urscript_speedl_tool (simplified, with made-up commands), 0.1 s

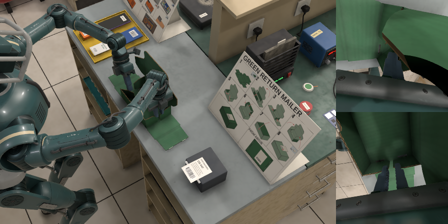R -55 1353 959, 1 100 0, 82 -1 57, 16. L -182 1363 1095, 20 88 -43, 50 -47 -73, 0. Base. Camera 2278, -1 82 58, 100 1 0

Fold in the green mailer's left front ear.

right: speedl(in_tool([0.000, 0.000, 0.000, 0.00, 0.00, 0.00]), a=5)
right: rq_move(213)
left: speedl(in_tool([0.037, 0.000, -0.038, 0.68, 0.88, 0.10]), a=5)
left: rq_move(176)
set_base([0.000, 0.000, 0.00])
